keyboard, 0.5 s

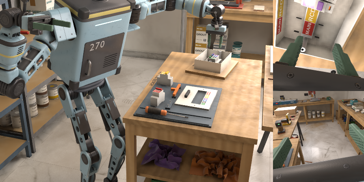R -282 345 1286, 93 7 -36, -35 -15 -93, 110. L 473 696 2133, -1 100 0, -91 -1 42, 57. Base. Camera 1678, 0 43 90, 100 1 0

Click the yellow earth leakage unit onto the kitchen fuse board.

B -4 19 0.9
